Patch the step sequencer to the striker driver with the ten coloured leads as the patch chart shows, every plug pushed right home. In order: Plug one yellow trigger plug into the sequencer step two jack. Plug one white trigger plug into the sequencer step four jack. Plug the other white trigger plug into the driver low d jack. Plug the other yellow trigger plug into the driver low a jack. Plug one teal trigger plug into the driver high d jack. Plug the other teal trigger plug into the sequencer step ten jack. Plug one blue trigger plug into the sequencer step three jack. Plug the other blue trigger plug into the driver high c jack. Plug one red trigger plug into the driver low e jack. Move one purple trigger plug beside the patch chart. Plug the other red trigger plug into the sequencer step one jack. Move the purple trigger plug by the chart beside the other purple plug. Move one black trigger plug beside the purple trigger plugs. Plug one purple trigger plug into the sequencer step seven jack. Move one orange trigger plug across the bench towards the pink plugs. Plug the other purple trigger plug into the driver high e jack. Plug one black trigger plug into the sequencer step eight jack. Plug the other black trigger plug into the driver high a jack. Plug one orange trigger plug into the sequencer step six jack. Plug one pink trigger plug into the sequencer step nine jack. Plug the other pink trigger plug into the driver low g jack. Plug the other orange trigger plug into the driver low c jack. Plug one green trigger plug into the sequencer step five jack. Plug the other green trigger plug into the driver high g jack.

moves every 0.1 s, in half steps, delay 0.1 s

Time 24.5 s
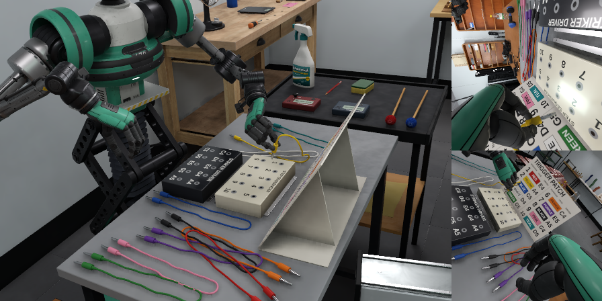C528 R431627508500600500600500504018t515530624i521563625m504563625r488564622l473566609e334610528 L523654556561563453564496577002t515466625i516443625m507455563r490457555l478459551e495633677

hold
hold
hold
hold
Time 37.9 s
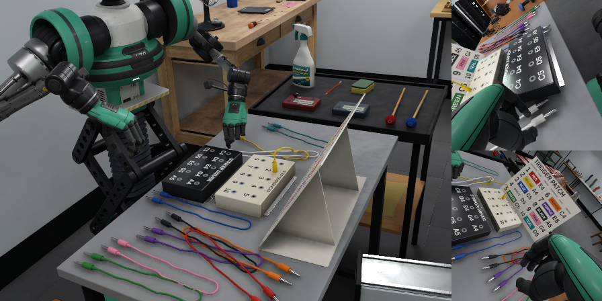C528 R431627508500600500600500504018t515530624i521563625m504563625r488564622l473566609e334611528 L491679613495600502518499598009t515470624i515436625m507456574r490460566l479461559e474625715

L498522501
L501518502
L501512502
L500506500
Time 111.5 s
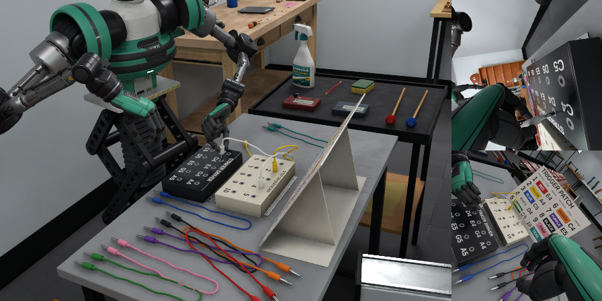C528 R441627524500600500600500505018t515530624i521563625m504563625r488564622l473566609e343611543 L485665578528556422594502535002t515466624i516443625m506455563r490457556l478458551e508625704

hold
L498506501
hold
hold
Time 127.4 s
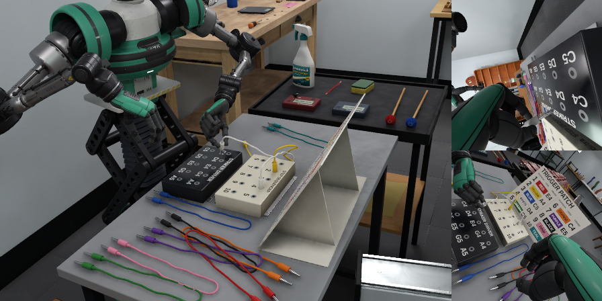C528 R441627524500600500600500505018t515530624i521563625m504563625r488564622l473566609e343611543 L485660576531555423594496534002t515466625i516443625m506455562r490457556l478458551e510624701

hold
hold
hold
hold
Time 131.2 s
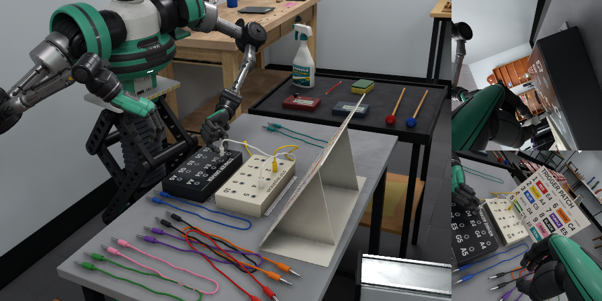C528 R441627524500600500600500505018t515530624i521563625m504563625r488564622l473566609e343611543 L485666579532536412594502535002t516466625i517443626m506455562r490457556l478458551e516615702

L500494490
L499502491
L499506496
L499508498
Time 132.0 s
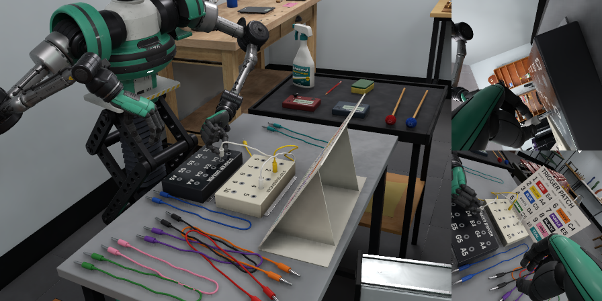C528 R441627524500600500600500505018t515530624i521563625m504563625r488564622l473566609e343611543 L485666577531535412594503534002t515466625i518443626m506455562r490457556l478458551e518613699

L497494499
L498488501500498500500t504484495
L501486509500498500500
L501492516
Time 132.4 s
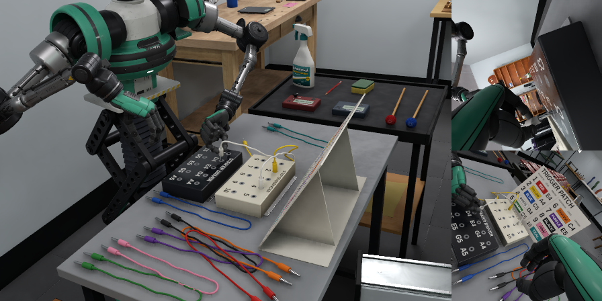C528 R441627524500600500600500505018t515530624i521563625m504563625r488564622l473566609e343611543 L485665577531535412594503534002t516466625i518443626m506455562r490457556l478458551e517615701

L502498511
L501506504
L500508500
L498510501
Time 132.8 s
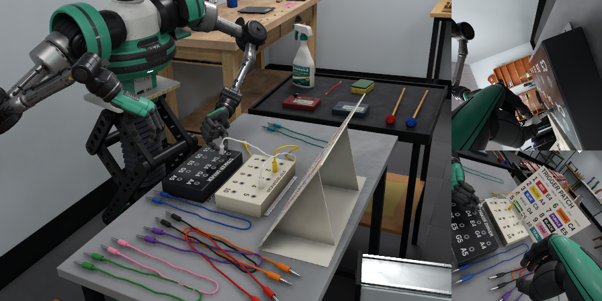C528 R441627524500600500600500505018t515530624i521563625m504563625r488564622l473566609e343611543 L485665579532535412594503535002t517466625i518443626m506455562r490457556l478458551e517613702

hold
L499508503
hold
hold
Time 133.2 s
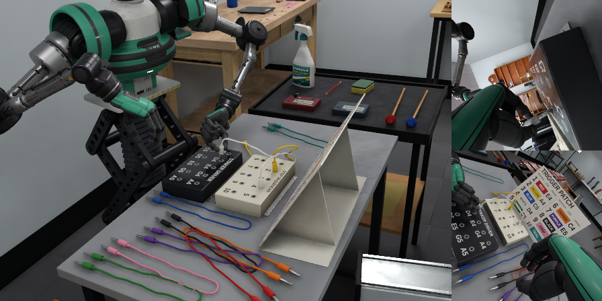C528 R441627524500600500600500505018t515530624i521563625m504563625r488564622l473566609e343611543 L485665579532535412594503535002t516466625i517443626m506455562r490457556l478458551e517613702

L501502502503500501500
L500498500
L499500491503500501500
L499504484
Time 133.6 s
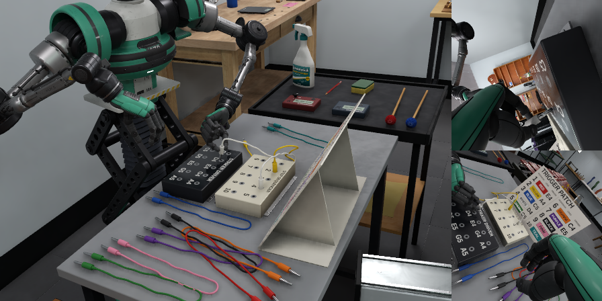C528 R441627524500600500600500505018t515530624i521563625m504563625r488564622l473566609e343611543 L485665579531536412594503535002t516466625i517443626m506455562r490457556l478458551e517614702

L500508486
L500508493
L499510498
L498510501
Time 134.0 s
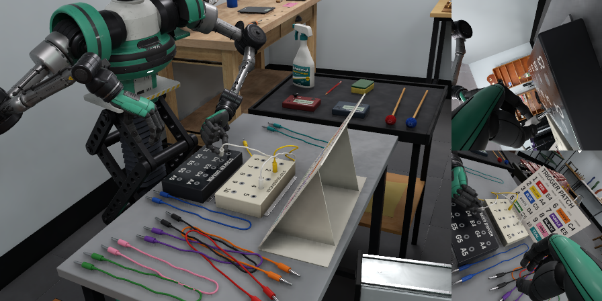C528 R441627524500600500600500505018t515530624i521563625m504563625r488564622l473566609e343611543 L485666576531536412594503535002t516466625i518443626m506455562r490457556l478458551e516616701

L499508503
Lt506484494i501515494
hold
hold
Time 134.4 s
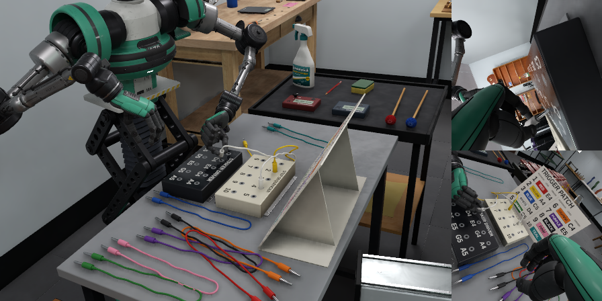C528 R441627524500600500600500505018t515530624i521563625m504563625r488564622l473566609e343611543 L485667576532536412594503535002t515466625i517443626m506455562r490457556l478458551e516616700

L498498504
L496492505
L498488511500500500500i502513495
L500488514
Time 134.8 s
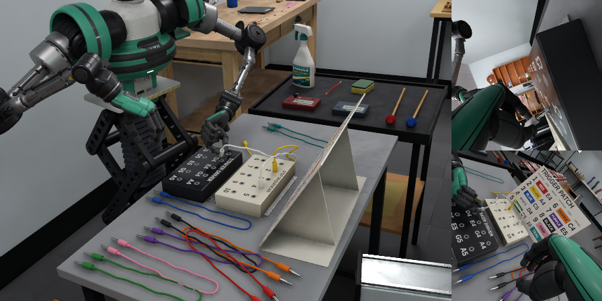C528 R441627524500600500600500505018t515530624i521563625m504563625r488564622l473566609e343611543 L485666576531536412594503535002t517466625i516443625m506455562r490457556l478458551e515617701

L502492518t500484495i502514495
L502496518
L502502511t498485496
L498506504
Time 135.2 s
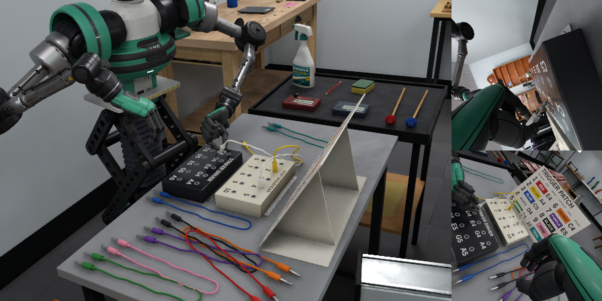C528 R441627524500600500600500505018t515530624i521563625m504563625r488564622l473566609e343611543 L485665580532536412594503535001t520465624i516442626m506455562r490457556l478458551e517613704

L500508500
L500508500t498486495i503516494
hold
hold
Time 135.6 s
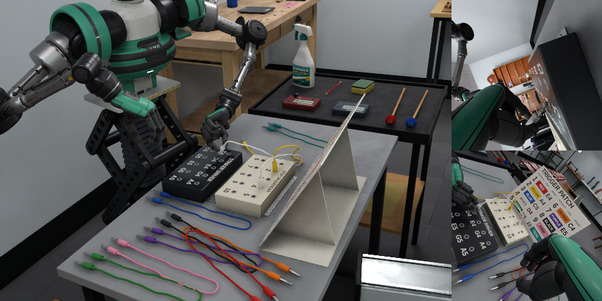C528 R441627524500600500600500505018t515530624i521563625m504563625r488564622l473566609e343611543 L485666580532536412594503535001t519465625i516442626m506455562r490457556l478458551e517613703

hold
L500496500503500501500
L499490498506502501500
L499484491511502505500t497486495
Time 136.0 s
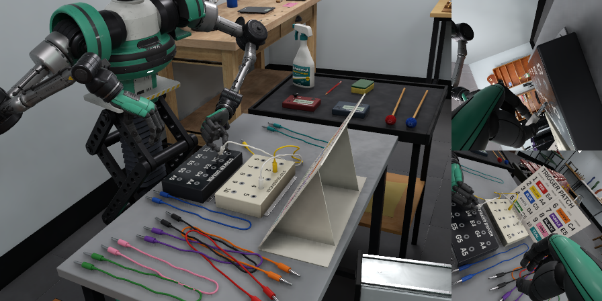C528 R441627524500600500600500505018t515530624i521563625m504563625r488564622l473566609e343611543 L485666580532536412594503535002t518465625i516442626m506455562r490457556l478458551e517613703

L503480483519500506500e466546511
L505478479527500511500e471546496
L510476479532500512500
L507478478530500511500
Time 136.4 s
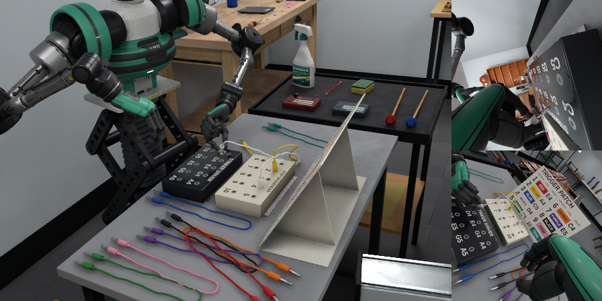C528 R441627524500600500600500505018t515530624i521563625m504563625r488564622l473566609e343611543 L485663578529549418594503534002t516466625i516443626m506455562r490457556l478458551e512620704

L505484482525500507500
L502490489515500504500
hold
hold
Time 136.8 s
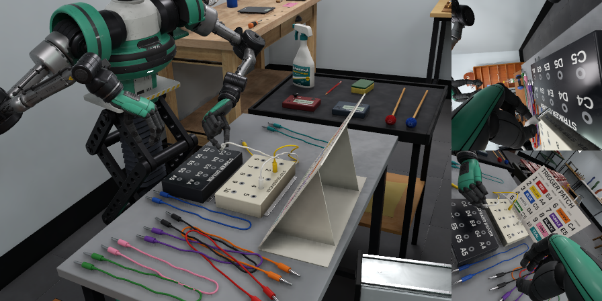C528 R441627524500600500600500505018t515530624i521563625m504563625r488564622l473566609e343611543 L486660574525564427594502535002t515466625i516443626m506455562r490457556l478458551e514621697

hold
hold
hold
hold
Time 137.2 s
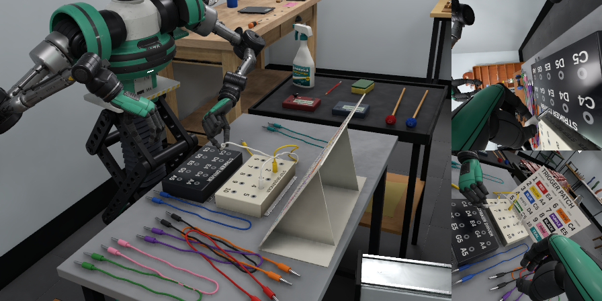C528 R441627524500600500600500505018t515530624i521563625m504563625r488564622l473566609e343611543 L486660574525564428594502535002t515466625i516443626m506455562r490457556l478458551e514621697

hold
hold
hold
hold
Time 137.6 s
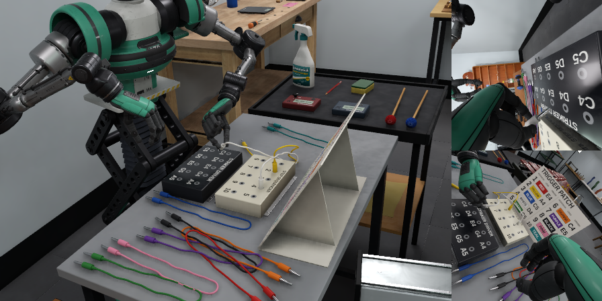C528 R441627524500600500600500505018t515530624i521563625m504563625r488564622l473566609e343611543 L486660574525564428594502535002t515466625i516443626m506455562r490457556l478458551e514621697

Lt501485495
hold
hold
hold
hold
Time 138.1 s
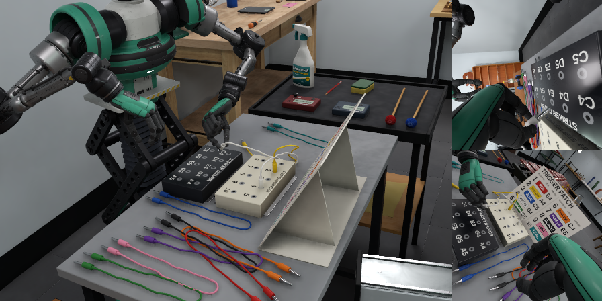C528 R441627524500600500600500505018t515530624i521563625m504563625r488564622l473566609e343611543 L486660574525564428594502535002t515466625i516443626m506455562r490457556l478458551e514621697

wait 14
Lt502485496
hold
hold
hold
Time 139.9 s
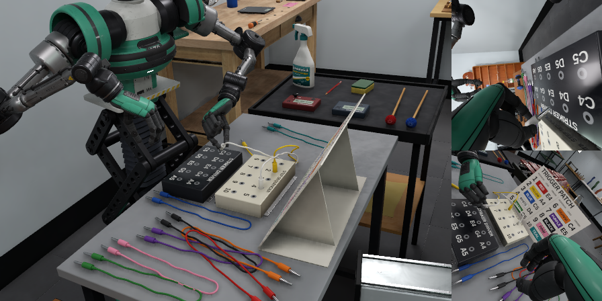C528 R441627524500600500600500505018t515530624i521563625m504563625r488564622l473566609e343611543 L486660574525564428594502535002t516466625i516443626m506455562r490457556l478458551e514621697

hold
hold
hold
L502500499
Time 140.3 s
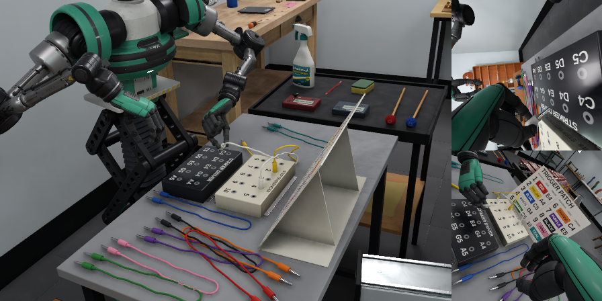C528 R441627524500600500600500505018t515530624i521563625m504563625r488564622l473566609e343611543 L486660574525564428594502535002t516466625i516443626m506455562r490457556l478458551e514621697

L515504497496500498500
L530510491493500497500
L544516489492500496500
L548518489491500494500
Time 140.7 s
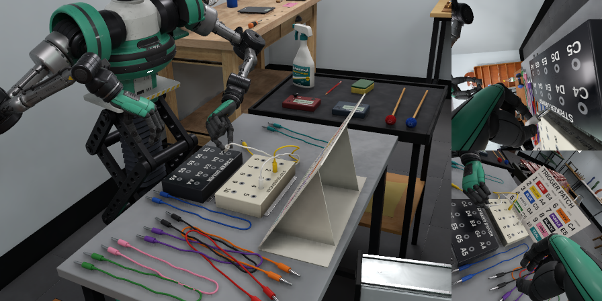C528 R441627524500600500600500505018t515530624i521563625m504563625r488564622l473566609e343611543 L490661573526562426594502535002t516466625i516443626m506455562r490457556l478458551e514620697

L538522491494500495500
L523526494495500496500
L507528500
L498526504
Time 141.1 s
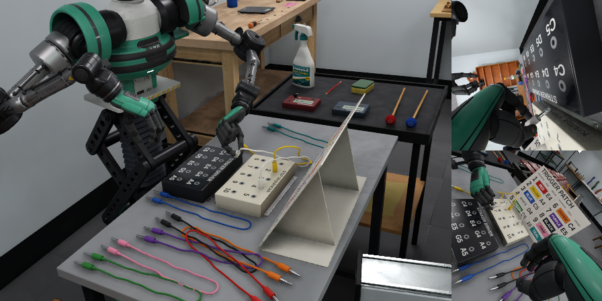C528 R441627524500600500600500505018t515530624i521563625m504563625r488564622l473566609e343611543 L497666571528557423594501534002t516466625i516443626m506455562r490457556l478458551e514621696

L490516507
L486506507
L482500510
L481500511
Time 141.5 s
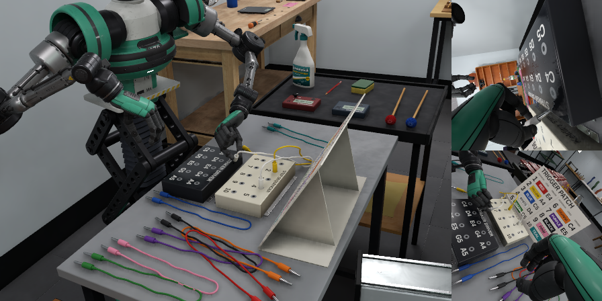C528 R441627524500600500600500505018t515530624i521563625m504563625r488564622l473566609e343611543 L495669572528557423594500534002t515466625i516443626m506455562r490457556l478458551e513622697

L481500511
L482498510
L489486505t506484494
L498474501
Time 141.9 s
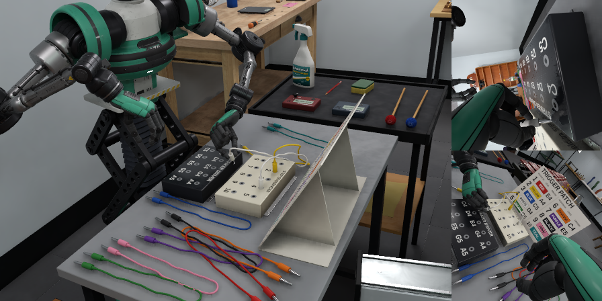C528 R441627524500600500600500505018t515530624i521563625m504563625r488564622l473566609e343611543 L492669574528557423594500534002t512466625i517444625m506455562r490457556l478458551e513622699

L503462501
L498456504
L483462514
L470474523t501485495
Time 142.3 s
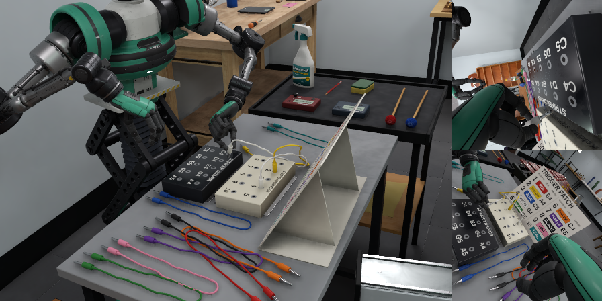C528 R441627524500600500600500505018t515530624i521563625m504563625r488564622l473566609e343611543 L490660576528557423594500534001t518466625i517444625m506455562r490457556l478458551e514620701

L463484528
L468488524
L481492515
hold
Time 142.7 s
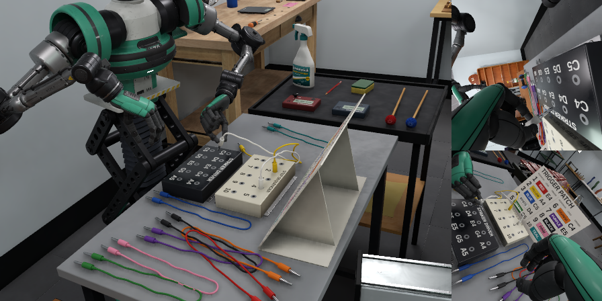C528 R441627524500600500600500505018t515530624i521563625m504563625r488564622l473566609e343611543 L485658580528557423594500535001t518466625i517444625m506455562r490457556l478458551e512619704

hold
hold
hold
L501506494502500496500
L502514489503500493500t499485495
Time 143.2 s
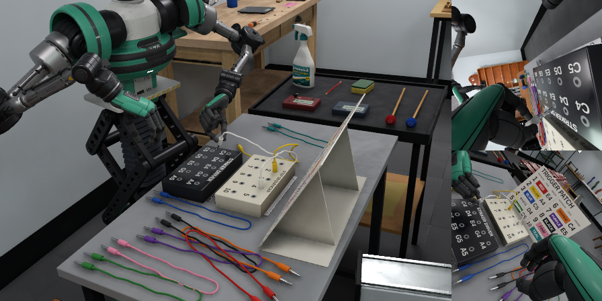C528 R441627524500600500600500505018t515530624i521563625m504563625r488564622l473566609e343611543 L484658580528557423594500534001t518466625i517444625m506455562r490457556l478458551e512619704

L505520482506500491500
L505522479507500488500
L504520481507500488500
L501516484504500492500
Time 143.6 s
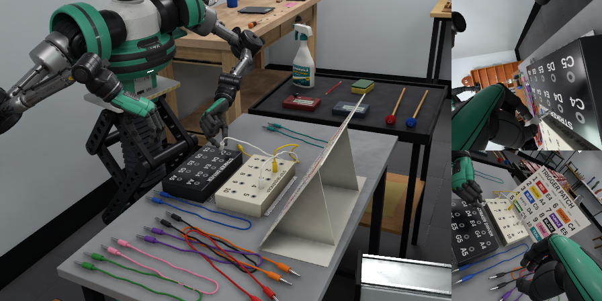C528 R441627524500600500600500505018t515530624i521563625m504563625r488564622l473566609e343611543 L485661577532558425594493534001t517466625i517444625m506455562r490457556l478458551e512622701

hold
L502502499501500497500
hold
hold
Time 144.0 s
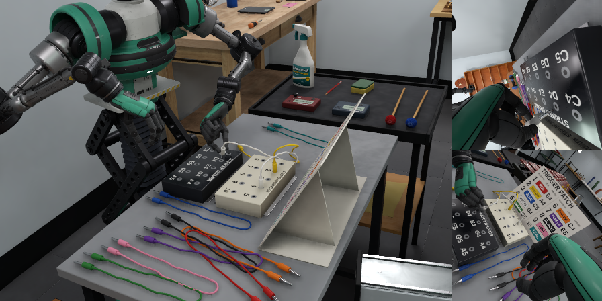C528 R441627524500600500600500505018t515530624i521563625m504563625r488564622l473566609e343611543 L486664575534558426593489534001t517466625i517444625m506455562r490457556l478458551e511624698

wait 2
L496502501
L492506503
L494508502
L497508502
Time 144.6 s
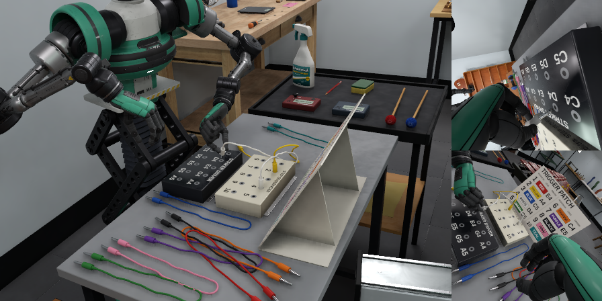C528 R441627524500600500600500505018t515530624i521563625m504563625r488564622l473566609e343611543 L485665576534558426593489534001t517466625i517444625m506455562r490457556l478458551e511625698

L500508500
L500506500t499485495
hold
hold
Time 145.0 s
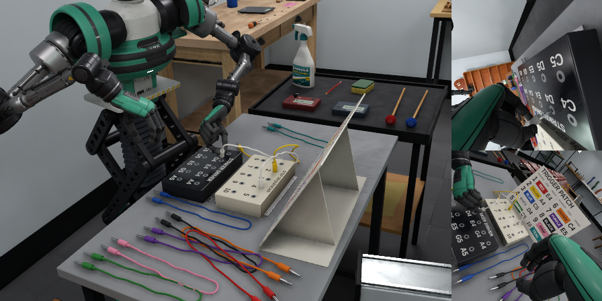C528 R441627524500600500600500505018t515530624i521563625m504563625r488564622l473566609e343611543 L485666576534558426593489534001t516466625i517444625m506455562r490457556l478458551e510625698

L500500500
hold
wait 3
L498500504
L497500509
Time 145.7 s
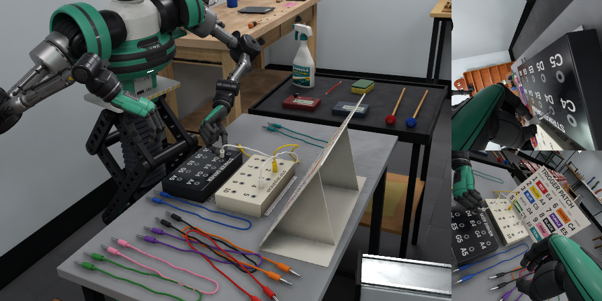C528 R441627524500600500600500505018t515530624i521563625m504563625r488564622l473566609e343611543 L485666576534558426593489534001t516466625i517444625m506455562r490457556l478458551e510625698

L497498514
L497498517
L495500518
L494502516
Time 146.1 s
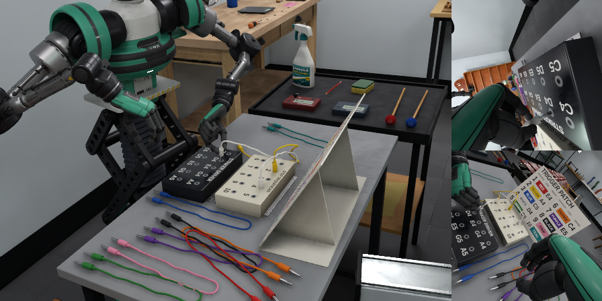C528 R441627524500600500600500505018t515530624i521563625m504563625r488564622l473566609e343611543 L484666578534558426593489534001t516466624i516444625m506455562r490457556l478458551e510624700

L496506512
L498508508t499490497i501511496
L501510504t499497499i500503499m500500501l500500501
L500512500t501497499i500501500m500501502r500500501l500501501
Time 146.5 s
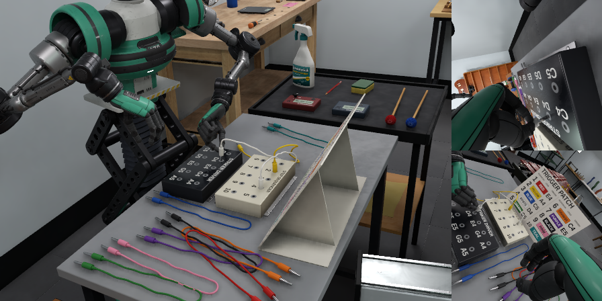C528 R441627524500600500600500505018t515530624i521563625m504563625r488564622l473566609e343611543 L483667581534558426593489534000t514461623i517449624m506455562r490457556l478458551e510624703

L501508497m500501503r500501502l500501502
Lt501499502i500499502m500501511r500503510l501503508
Li500500501
L501502497t500498501i499496501
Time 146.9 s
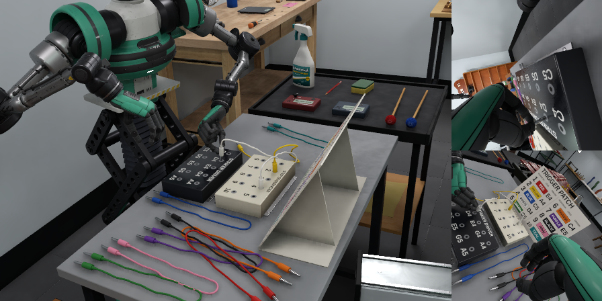C528 R441627524500600500600500505018t515530624i521563625m504563625r488564622l473566609e343611543 L483668581534558426593489534000t514461624i517448625m507457570r490460562l479461556e509624703

Lt500502500i499496500
L501500497t501509499i499491500
Lt502513499i499491500
L502500499t501513499
